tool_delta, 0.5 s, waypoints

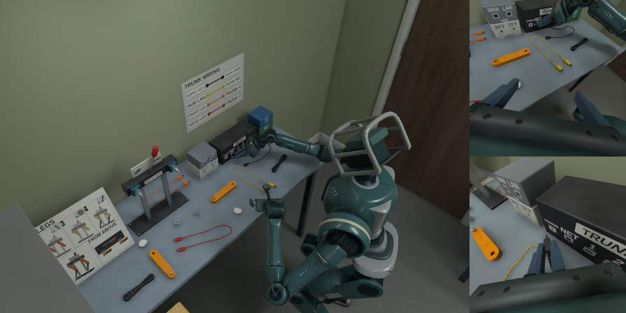R 7 1379 1414, -80 60 -6, -8 -1 100, 12. L 124 1297 1040, -12 64 76, 99 8 9, 110. Base. Camera 1443, 0 70 71, 100 1 0

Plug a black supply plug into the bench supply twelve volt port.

R540433541447500541488 L500500500 B500500500
